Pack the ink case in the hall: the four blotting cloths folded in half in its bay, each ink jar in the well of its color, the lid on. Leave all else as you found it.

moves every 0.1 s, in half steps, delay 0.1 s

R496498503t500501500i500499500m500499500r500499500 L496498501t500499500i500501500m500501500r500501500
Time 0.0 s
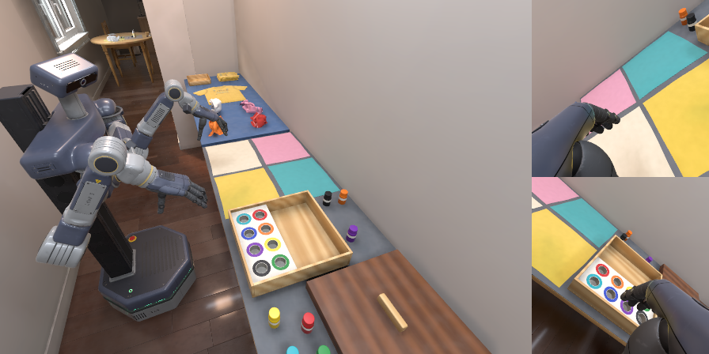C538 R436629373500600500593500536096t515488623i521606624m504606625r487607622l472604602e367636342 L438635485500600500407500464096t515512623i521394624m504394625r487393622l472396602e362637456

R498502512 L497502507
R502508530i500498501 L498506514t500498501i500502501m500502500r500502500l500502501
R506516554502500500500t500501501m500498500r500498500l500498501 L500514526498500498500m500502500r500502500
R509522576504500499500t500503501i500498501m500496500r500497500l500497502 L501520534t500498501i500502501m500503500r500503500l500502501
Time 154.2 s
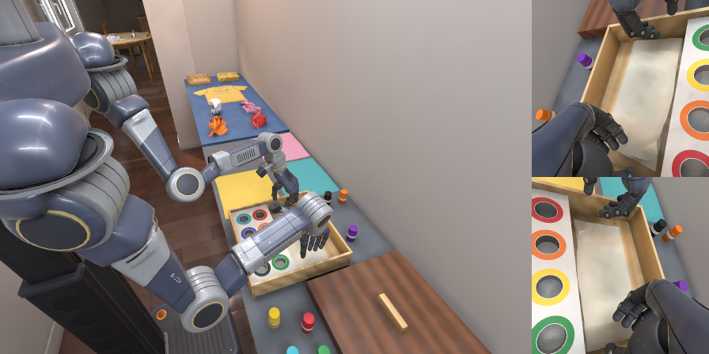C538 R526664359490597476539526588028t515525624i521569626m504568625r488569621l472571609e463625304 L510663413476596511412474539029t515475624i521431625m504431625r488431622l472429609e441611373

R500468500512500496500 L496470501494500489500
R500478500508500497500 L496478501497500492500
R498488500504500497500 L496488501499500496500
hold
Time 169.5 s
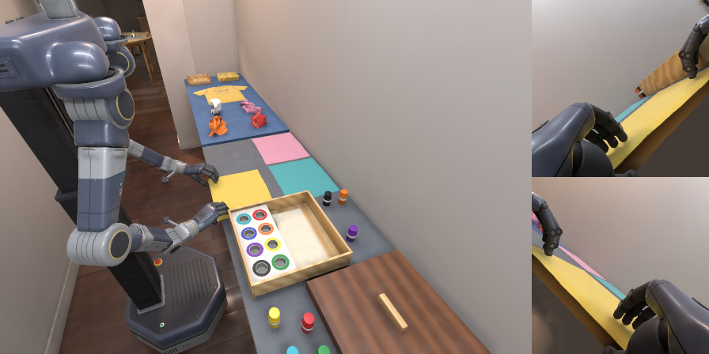C538 R450690419547571553546429553034t515523624i521571625m504572625r488572621l472574609e407614328 L432690470569571487430570513035t515478624i521428625m504427625r487428622l472426609e337619452

R497496496t501513497i500493498m500496499r500495500l500495500 L494498501t501485497i500508498m500504499r500505500l500505500
R495496497t500503500i500497500m499496500 L494498501t500498500i500503500m500504500
R495498497t500501501i500497501m499496501r500495500l501495500 L496500501t499500501i500502501r500505500l500505500
R498498498t499498502i500499501m500497501e508498497 L496500501t499503502i500501501m500503501
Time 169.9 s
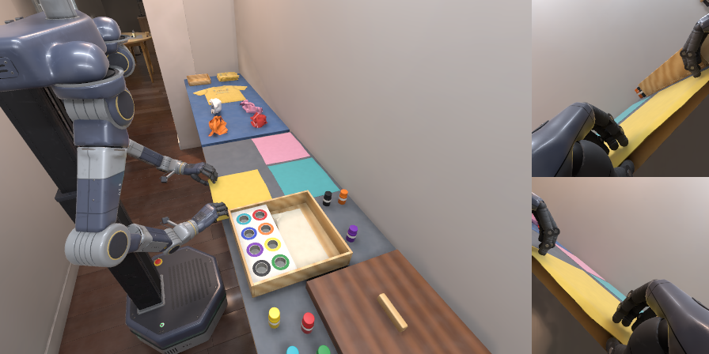C538 R449689418547571553547429553020t516532623i521565624m504569625r488567621l472569609e407613328 L431690470569571487430570513018t516467622i521436624m504432624r487433622l472431609e336618452

R498498498t500501501i500495500m500495500r500495500l500496500 L494498503i500504500m500504500r500504500l501505500
R496498499t500504500m500494500 L494496503t500497500i500504500m500505500
R495498497t500507498i500495499m500497499r500495500l500495500 L494496501t500496500i500505500m500505500r500505500l500504500e493498505
Rt502520494i499490497m500495498r500495500l500495500 Lt500496500i500504500m500504500l500503500
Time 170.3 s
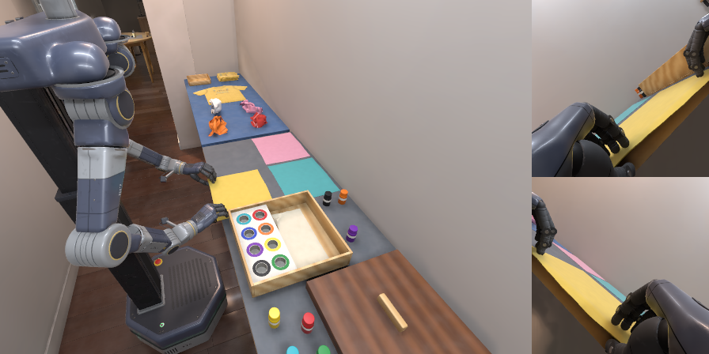C538 R449689417547571553546429553017t515531625i521562625m504563625r488562622l472564609e407613327 L431689470569571487430570513018t515470624i521438625m504437625r487438622l473436609e336618451

R496498499t503531486i499483493m501492496r500495500l500495500 L496496501t500497500i500505500m500505500r500505500l500504500
R495498497t504530485i499483493m501491497 L494496501t500496500i500505500m500505500
R497498494t503521489r500498500l500498500 L494496501t500496500i500506500m500505500r500506500l500505500
R497500496t503519490i499484494 Lt500496500i500507499m500505500r500506500l500505500
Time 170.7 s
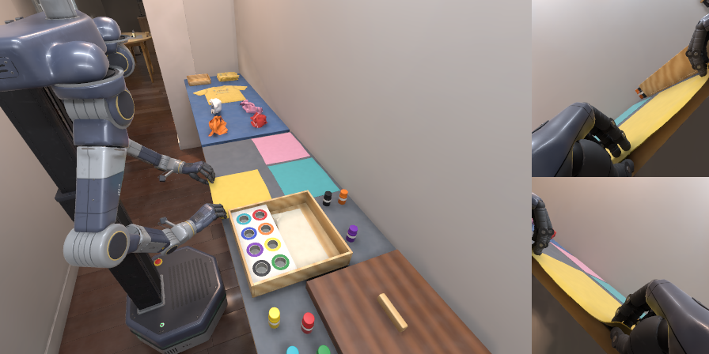C538 R448688417547570553546429553000t516545621i521558624m505558623r488556622l472559609e407612327 L430688470569571487430570513009t515466624i521442626m504442625r487443622l473441609e335618452

R497500496t503521489i499482493m500494498r500498500l500498500 L496498501t500496500i500508499m500506500r500506500l500505500
Rt503522488i499481493m500493498r500498500 Lt500495500i500509498m500506499r500506499l500505500
Rt504524487i500480492m500492497r500498500l500498500 Lt500495500i499505499m500507499l500505500
Rt504525486i500479492r500498500l500498500 Lt500494500i499504499m501508499l500505500
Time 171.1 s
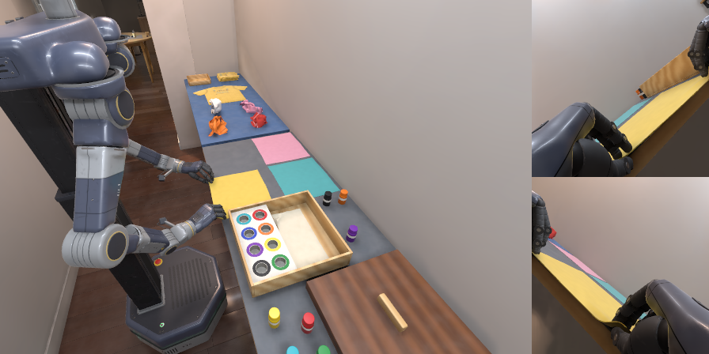C538 R448688416547571553546429553000t515545621i520558625m505557624r488554622l472557609e407612326 L429688470569571487431571513002t515463625i522445627m503446627r487450622l472447609e334617451

Rt504526486m500492496r500498500 L498502500500500500500t500492499m501503498
Rm500491496r500498500l501498500 Lt500492499r500501500
Rm500490496 Lt501490497i499511497m500507497
Rt504523487r500499500l500498500 Lt503477490i498519493m501512496
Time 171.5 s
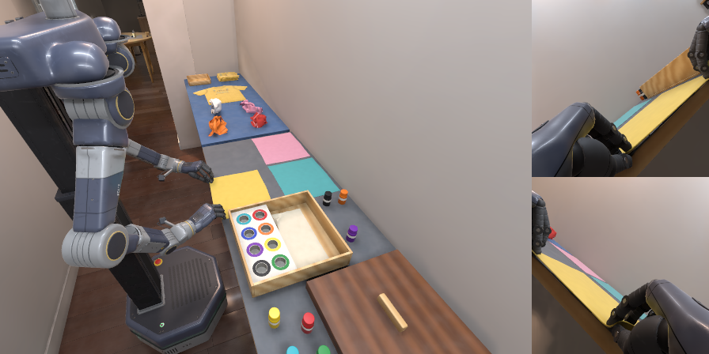C538 R448688417547570553546429553000t516549620i526553625m504558624r488552622l472554609e407612326 L429688470570570487431571514000t515459625i522443627m504446627r487452621l472451609e334617451

Rr500499500 Lt505466481i497525489m501515493
Ri494483492m501489496 Lt506463478i497527488m502515492
Rt504523486r500499500
Ri496481491 Lt504469482i496526488
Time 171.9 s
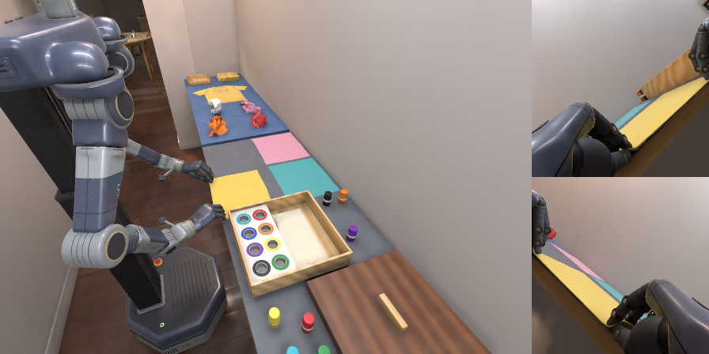C538 R448688417547570553546429553000t515550620i523554625m504558625r488551622l472553609e407612326 L429687470570570486431572514000t516453623i523445627m503450626r487453621l472452609e334617452

Rt508523487i501479491 Lt504467481i496527488
R504494499 L499500506
R504484501498500502500m501488495r500499500l500499500 L501490506501498504500
R507472503496500503500 L505476505501498504500
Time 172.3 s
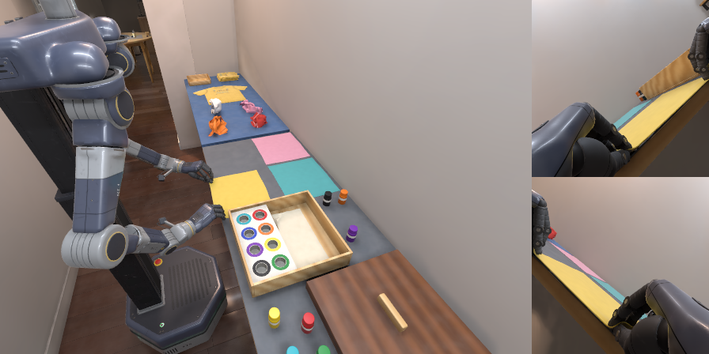C538 R448688417547571553546429553000t515550620i524554625m504557625r488551622l472553609e407612326 L430687470570570486431571514000t515454623i522445627m502451626r487453621l472452609e334617451

R511462505496500503500t505524486r500499500 L511462505501500506500
R515456506497500505500r500499500l501499500 L515454506501500506500
R519454505495500505500 L517454508501500508500
R521454507493500505500 L520456509501500508500e478490513
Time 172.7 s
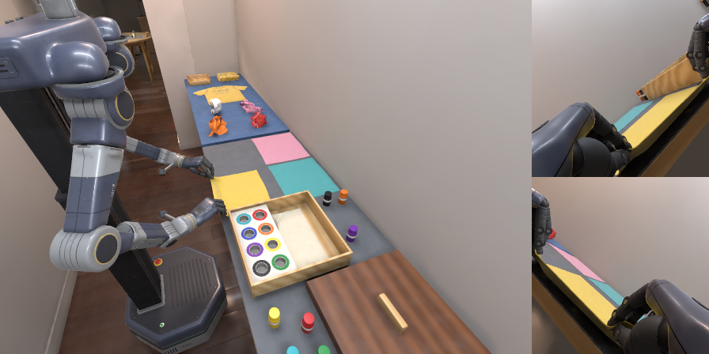C538 R450681418544573551548432555000t515550620i524553625m504556625r488549622l472551609e405608322 L432680470567573487428568514000t515453623i521445627m502453625r487453621l472452609e330614451

R521456507493500505500i495480491 L520458509501500508500e479492521
R523458509495500505500 L522458509503502508500
R525458508493498505500e490488489 L524460511503502510500
R523464507493498505500i497479490e491490493 L520466511501500508500
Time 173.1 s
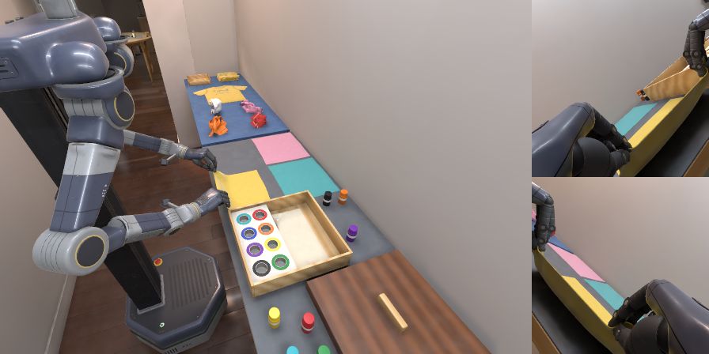C538 R455671420540578547551438559000t514550620i522554626m504556625r488549622l473551609e402604318 L437670472561578487424562516000t515453623i521445627m502453625r487453621l472452609e325613456

R517472504495500505500m501489495 L516474510501500506500
R510482501 L509486507503500504500
hold
hold
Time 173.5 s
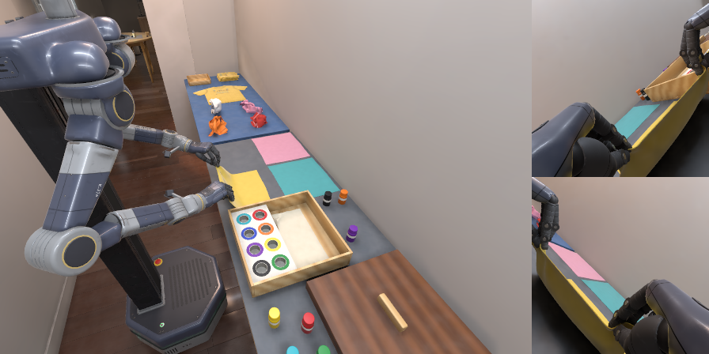C538 R457666420537581545553442562000t514550620i522554626m504556626r488549622l473551609e399603318 L440666473558581487421559517000t515453623i521445627m502453625r487453621l472452609e325613460

hold
R510490503500500500500 L507492507500498502500
R521480507498498500500 L518482510501500504500
R532470510496498503500 L530470514501502504500
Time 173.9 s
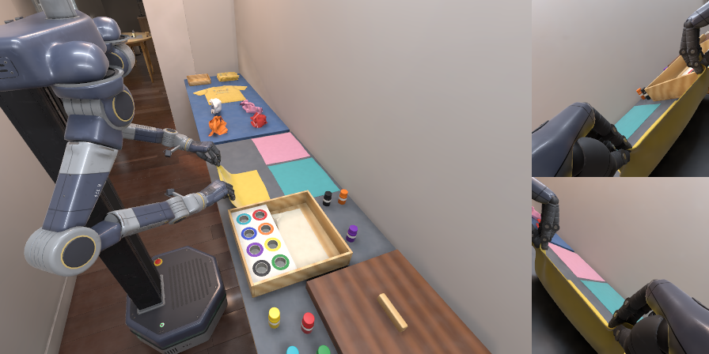C538 R459665421537581545552442562000t514550620i522554626m504556626r488549622l473551609e399603318 L441664473557581487420558517000t515453623i521445627m502453625r487453621l472452609e325613460

R540462512495500505500 L537464517501502506500
R542456514494500503500 L539460519503500508500
R540452514494498503500 L539456517503500508500
R538452515494498503500 L537454515503502508500
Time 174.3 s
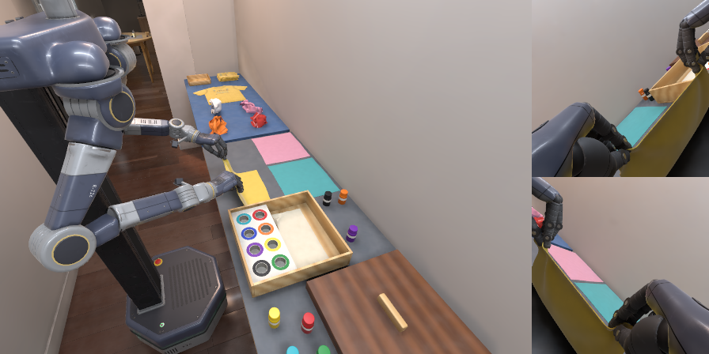C538 R467657424534584542553446565000t514550620i522554626m504556626r488549622l473551609e393607323 L449656476553584487418554519000t515453623i521445627m502453625r487453621l472452609e328617467

R538450513493498505500 L535454515503502508500
R538450511493498505500 L535454515503502508500
R536448511492498503500 L533452516503502508500
R534448509492498503500 L530450514501502510500
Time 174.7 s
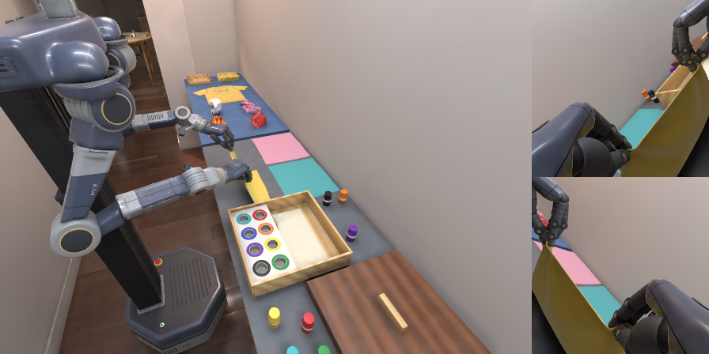C538 R474647427530587539554451569000t514550620i522554626m504556626r488549622l473551609e386616338 L457646479548587488416550521000t515453623i521445627m502453625r487453621l472452609e337622468

R531446508493498505500 L528450512501502510500
R529444508493498505500 L526448510503502510500
R527444506493498505500 L524446511503504510500
R523444507493496505500 L522446511503504510500
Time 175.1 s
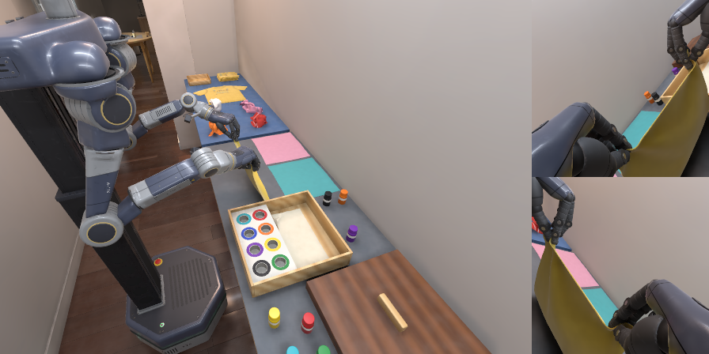C538 R481636429525590535555457572000t514550620i522554626m504556626r488549622l473551609e392624351 L463635481542590488413544523000t515453623i522445627m502453625r487453621l472452609e351627469

R523442507492496503500 L520446511503502510500
R521440505492498503500 L520446511503502510500
R521440505492498503500 L518444510503504510500
R519440503493496505500 L515442508503504510500
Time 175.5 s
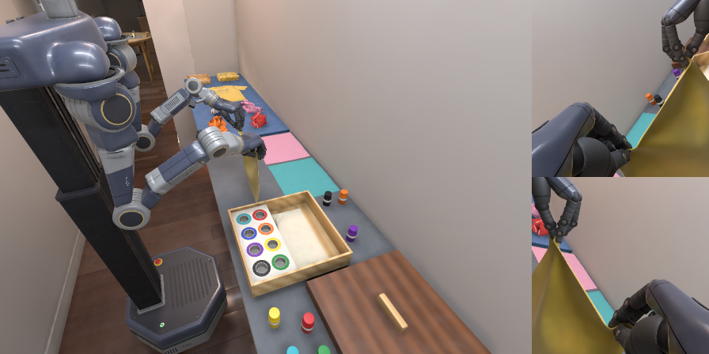C538 R486623431521593530554463576000t514550620i522554626m504556626r488549622l473551609e405629374 L468622483535593489411537527000t515453623i522445627m502453625r487453621l472452609e373629470

R517440504491496505500 L513442508503504510500
R515440504490498503500 L513442508503504510500
R514440502492498503500 L511444508503504510500
R510450499492498503500 L507452505503504508500
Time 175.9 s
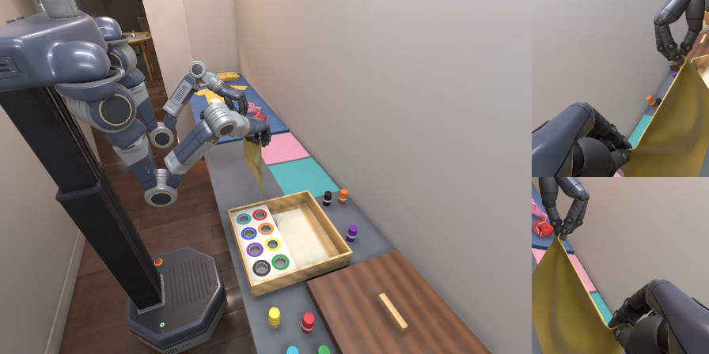C538 R489612432517595526553469579000t514551620i522554626m504556626r488549622l473551609e415628389 L472611484529595490410531529000t515453623i522445627m502453625r487453621l472452609e388627472

R506464497494498503500 L503466504503502506500
R502480498 L498482502
R499490496
hold
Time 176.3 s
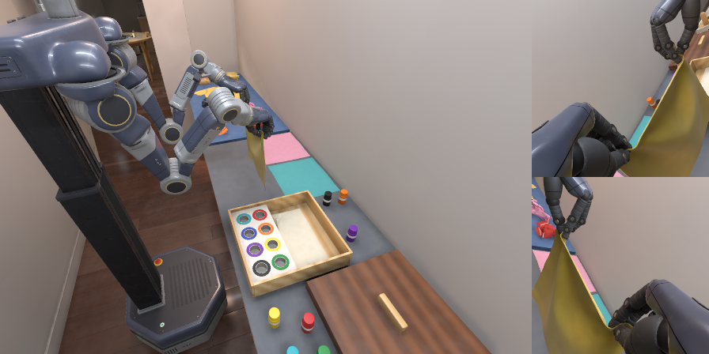C538 R490606433515596523552472581000t514551620i522554626m504556626r488549622l473551609e424624399 L472605484526596490409528531000t515453623i522445627m502453625r487453621l472452609e398624474

hold
hold
hold
hold
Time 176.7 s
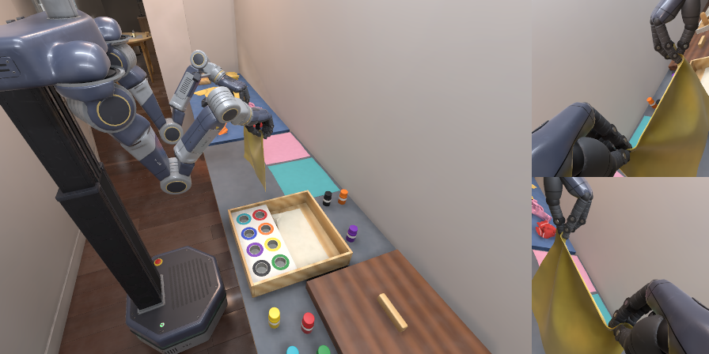C538 R490606433515596523552472581000t514551620i522554626m504556626r488549622l473551609e424624399 L472605484526596490409528531000t515453623i522445627m502453625r487453621l472452609e398624474

hold
hold
hold
hold
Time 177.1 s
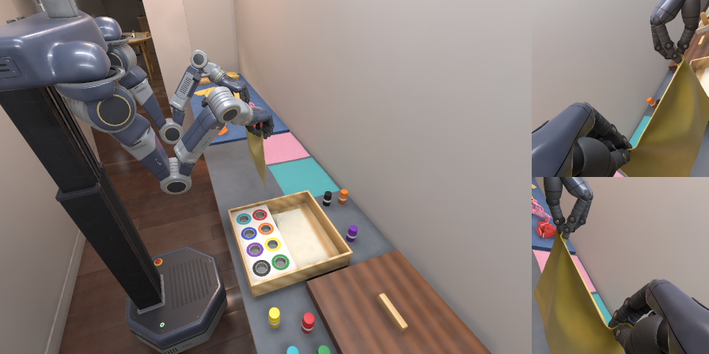C538 R490606433515596523552472581000t514551620i522554626m504556626r488549622l473551609e424624399 L472605484526596490409528531000t515453623i522445627m502453625r487453621l472452609e398624474

hold
hold
hold
hold
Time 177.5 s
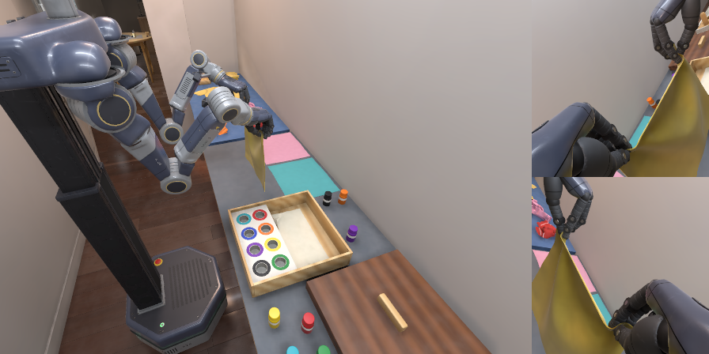C538 R490606433515596523552472581000t514551620i522554626m504556626r488549622l473551609e424624399 L472605484526596490409528531000t515453623i522445627m502453625r487453621l472452609e398624474

hold
hold
hold
hold
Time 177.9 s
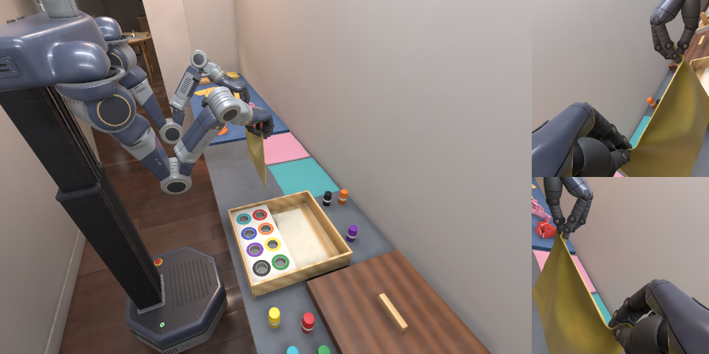C538 R490606433515596523552472581000t514551620i522554626m504556626r488549622l473551609e424624399 L472605484526596490409528531000t515453623i522445627m502453625r487453621l472452609e398624474

hold
hold
hold
hold
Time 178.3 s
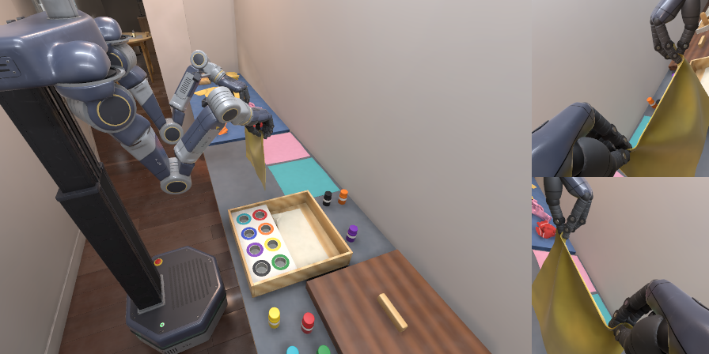C538 R490606433515596523552472581000t514551620i522554626m504556626r488549622l473551609e424624399 L472605484526596490409528531000t515453623i522445627m502453625r487453621l472452609e398624474

hold
hold
hold
hold
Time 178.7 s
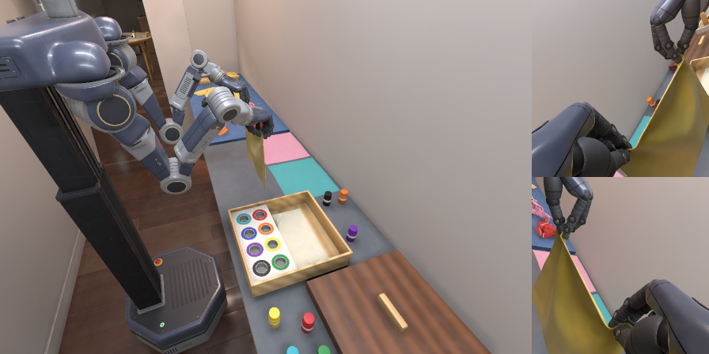C538 R490606433515596523552472581000t514551620i522554626m504556626r488549622l473551609e424624399 L472605484526596490409528531000t515453623i522445627m502453625r487453621l472452609e398624474

hold
B500497500
B500490500
R501498494 L498500500 B500479500
B500468500
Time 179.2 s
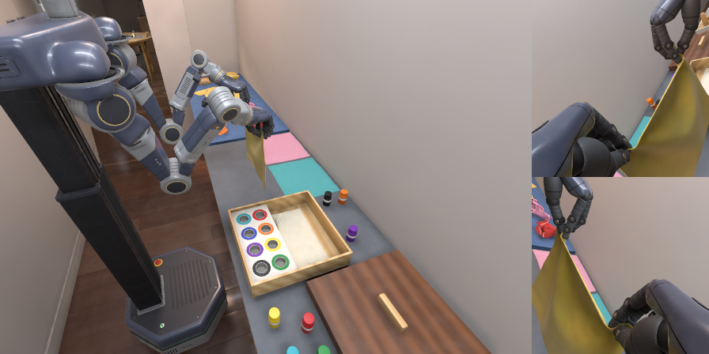C538 R490606432515596523552473581000t514551620i522554626m504556626r488549622l473551609e425624397 L473605484527596490409528531000t515453623i522445627m502453625r487453621l472452609e399624472

B500458500
B500450500
B500444501
B500440501
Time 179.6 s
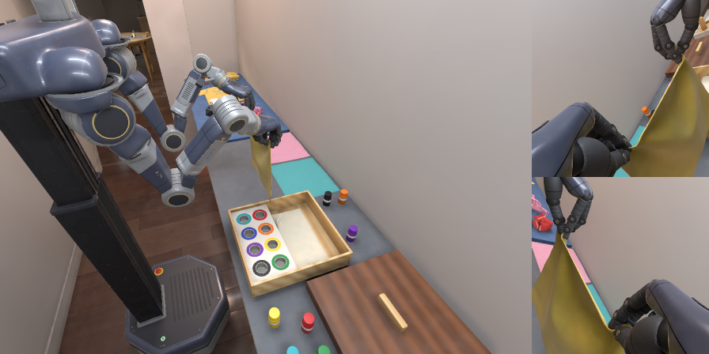C538 R497606415515596523552472581000t514551620i522554626m504556626r488549622l473551609e431624381 L479605467526596490409528531000t515453623i522445627m502453625r487453621l472452609e405624456

B500438500
B500437500
B500439500
B500443501
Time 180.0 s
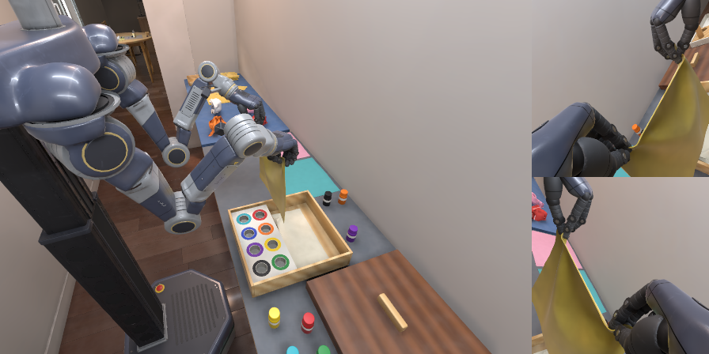C538 R508606387515596523552472581000t514551620i522554626m504556626r488549622l473551609e444624350 L491605439526596490409528531000t515453623i522445627m502453625r487453621l472452609e418624425

B500449500
B500456500
B500465500
B500475501
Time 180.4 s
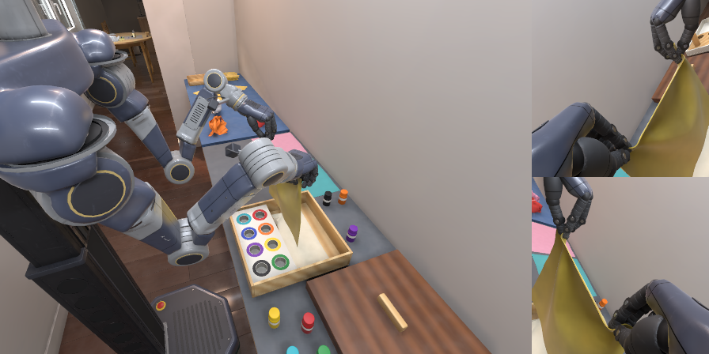C538 R516606368515596524552472580000t514551620i522554626m504556626r488549622l473551609e450624335 L498605420526596491409528531000t515453623i522445627m502453625r487453621l472452609e424624410

B500487500
hold
hold
hold
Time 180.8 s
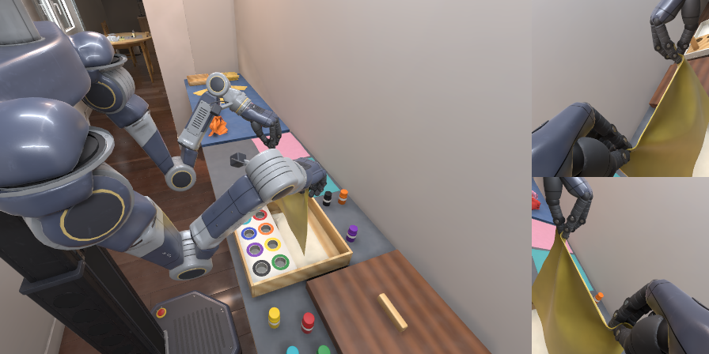C538 R518606362515596524552472581000t514551620i522554626m504556626r488549622l473551609e452624329 L501605413526596491409528531000t515453623i522445627m502453625r487453621l472452609e426624404

hold
hold
R499500494500500500500 L499498494500500500500
hold
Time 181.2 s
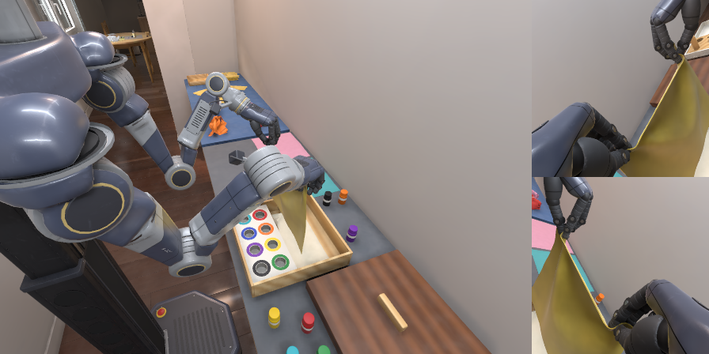C538 R518606363515596523552472581000t514551620i522554626m504556626r488549622l473551609e452624329 L500605414527596490409528530000t515453623i522445627m502453625r487453621l472452609e426624404

hold
hold
hold
hold
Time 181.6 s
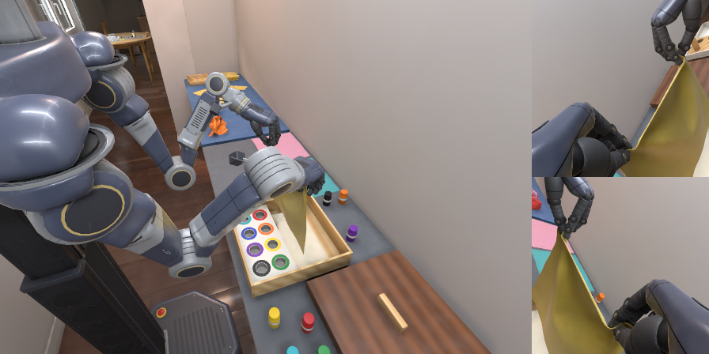C538 R518606363515596523552473581000t514551620i522554626m504556626r488549622l473551609e452624329 L500605414527596490409529530000t515453623i522445627m502453625r487453621l472452609e426624404

hold
hold
hold
R503500492 L501500494
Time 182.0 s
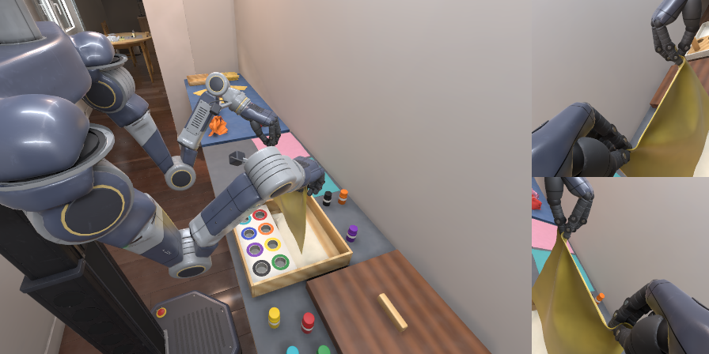C538 R518606363515596523552473581000t514551620i522554626m504556626r488549622l473551609e452624329 L500605414527596490409529530000t515453623i522445627m502453625r487453621l472452609e426624404

R506504485 L504502487502500502500
R509510480498500500500 L505502481505500503500
R511518478496500503500 L507504477505502505500
R510526484496500503500 L506510483503502506500
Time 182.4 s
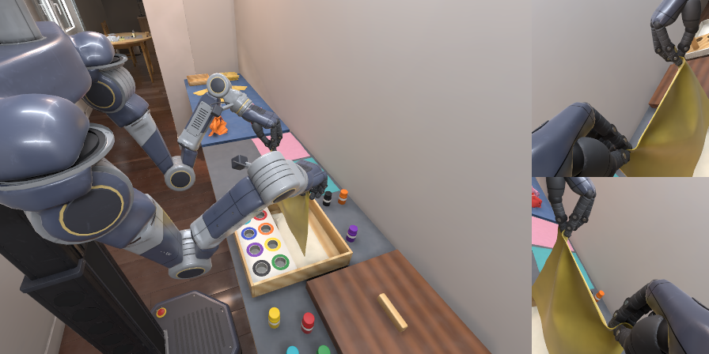C538 R519608360514596522552473581000t514551620i522554626m504556626r488549622l473551609e453624328 L502605411525596492409527530000t515453623i522445627m502453625r487453621l472452609e426624403

R505530491494500503500 L503518492503502508500
R502532498492498503500 L500526498503502508500
R500532500492498503500 L498532500503502508500
R500530498494498503500 L498534502503502508500
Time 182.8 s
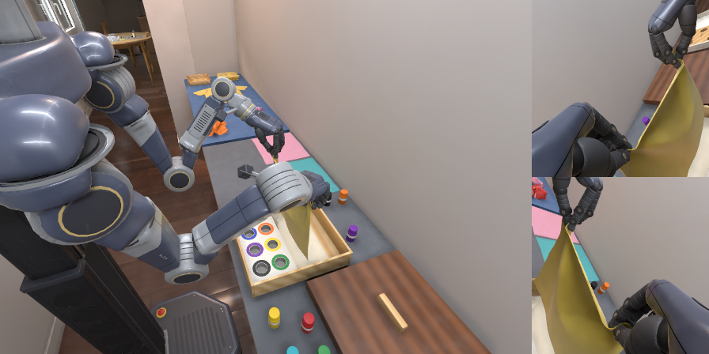C538 R521615359511598518552478583000t514551620i522554626m504556626r488549622l473551609e451625326 L503610409520598493408522532000t515453623i522445627m502453625r487453621l472452609e426624402

R500528498494498503500 L498534500503504508500
R500528498494498503500 L498536500503504508500
R500526498494498503500 L498534500503502506500
R500520498494498501500 L498528502503502506500
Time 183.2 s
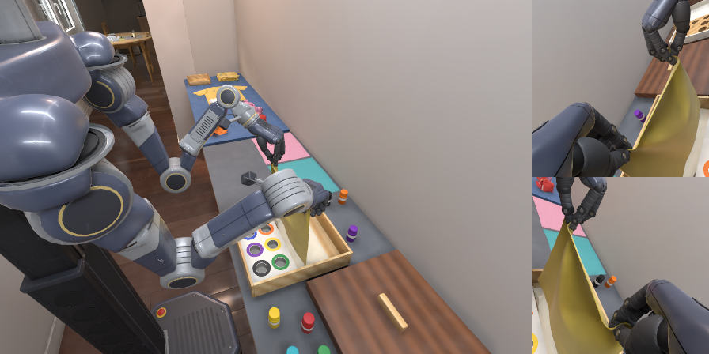C538 R521622358508599514551484584000t514551620i522554626m504556626r488549622l473551609e449626323 L503618409515599494407516534000t515453623i522445627m502453625r487453621l472452609e422625402

R498514500496498501500 L496520503t505468481
R498508500498500500500 L496510503
hold
hold
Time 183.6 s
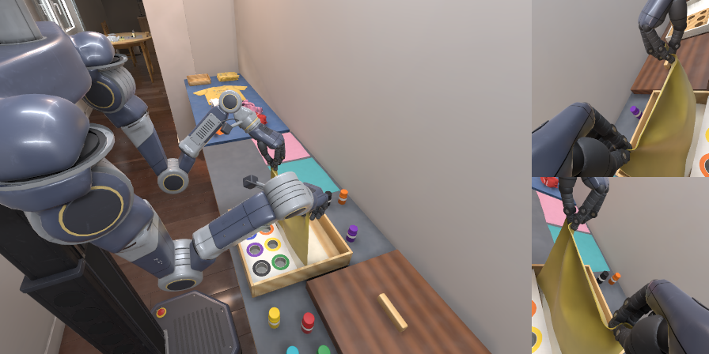C538 R521625359507599513551486585000t514551620i522554626m504556626r488549622l473551609e448626323 L503621409514599495407514535000t515453623i522445627m502453625r487453621l472452609e421626402

hold
hold
L496502503
hold
